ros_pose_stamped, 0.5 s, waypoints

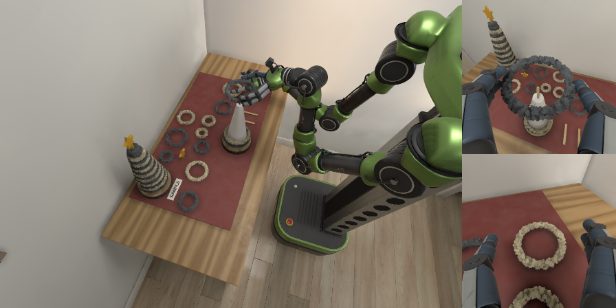R 689 -325 896, 85 -28 -44, -27 -96 8, 126, tips 0 -74 146, 12 73 147, -12 73 147. L 578 -5 1181, 86 27 -44, 27 -96 -8, 107, tips 0 63 146, 12 -56 148, -12 -66 147. Base. Camera 461 610 1771, 12 -49 -86, -96 -29 3
right_pose: {position: {x: 0.6888, y: -0.3248, z: 0.8965}, orientation: {x: 0.843, y: -0.097, z: 0.518, w: 0.107}}
right_gripper: {position: 0.1261}
right_thumb: {thumb_x: 0.0000, thumb_y: -0.0742, thumb_z: 0.1457}
right_index: {index_x: 0.0115, index_y: 0.0729, index_z: 0.1467}
right_middle: {middle_x: -0.0115, middle_y: 0.0731, middle_z: 0.1469}
left_pose: {position: {x: 0.5782, y: -0.0048, z: 1.1811}, orientation: {x: -0.842, y: -0.094, z: -0.521, w: 0.103}}
left_gripper: {position: 0.1071}
left_thumb: {thumb_x: 0.0000, thumb_y: 0.0630, thumb_z: 0.1460}
left_index: {index_x: 0.0115, index_y: -0.0562, index_z: 0.1483}
left_middle: {middle_x: -0.0115, middle_y: -0.0662, middle_z: 0.1467}
base: {forward: 0.0000, left: 0.0000, turn_left: 0.000}

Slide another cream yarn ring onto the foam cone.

right_pose: {position: {x: 0.7013, y: -0.3293, z: 0.8527}, orientation: {x: 0.843, y: -0.097, z: 0.518, w: 0.107}}
right_thumb: {thumb_x: 0.0000, thumb_y: -0.0751, thumb_z: 0.1452}
right_index: {index_x: 0.0115, index_y: 0.0733, index_z: 0.1463}
right_middle: {middle_x: -0.0115, middle_y: 0.0730, middle_z: 0.1468}
left_pose: {position: {x: 0.5775, y: -0.0037, z: 1.0829}, orientation: {x: -0.842, y: -0.094, z: -0.522, w: 0.102}}
left_gripper: {position: 0.0923}
left_thumb: {thumb_x: 0.0000, thumb_y: 0.0561, thumb_z: 0.1474}
left_index: {index_x: 0.0115, index_y: -0.0558, index_z: 0.1483}
left_middle: {middle_x: -0.0115, middle_y: -0.0554, middle_z: 0.1489}
base: {forward: 0.0001, left: -0.0002, turn_left: 0.000}
